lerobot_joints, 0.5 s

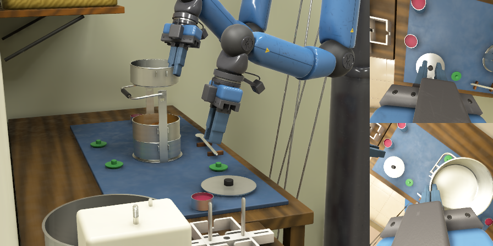R joints -32 9 117 4 -102 -12, 466 39 256, 31 27 -91, 71 -70 4, 6. L joints 16 -3 112 4 -95 -15, 455 304 146, 26 0 -97, -1 -100 0, 22. Torso joints 843. Base. Camera 905 1519 523, -29 -92 -26, -95 30 -1
{"right_j1.pos": -31.7, "right_j2.pos": 9.0, "right_j3.pos": 116.8, "right_j4.pos": 3.7, "right_j5.pos": -101.8, "right_j6.pos": -12.4, "right_grip.pos": 7, "left_j1.pos": 15.6, "left_j2.pos": -3.2, "left_j3.pos": 112.3, "left_j4.pos": 4.1, "left_j5.pos": -94.7, "left_j6.pos": -15.2, "left_grip.pos": 23, "t1.pos": 842.6, "forward.pos": 0.0, "left.pos": 0.0, "turn_left.pos": 0.0}

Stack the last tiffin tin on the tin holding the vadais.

{"right_j1.pos": -30.9, "right_j2.pos": 9.0, "right_j3.pos": 115.9, "right_j4.pos": 5.6, "right_j5.pos": -101.6, "right_j6.pos": -12.1, "right_grip.pos": 0, "left_j1.pos": 15.6, "left_j2.pos": -3.2, "left_j3.pos": 112.3, "left_j4.pos": 4.1, "left_j5.pos": -94.7, "left_j6.pos": -15.1, "left_grip.pos": 23, "t1.pos": 842.6, "forward.pos": -0.1, "left.pos": 0.0, "turn_left.pos": 0.0}
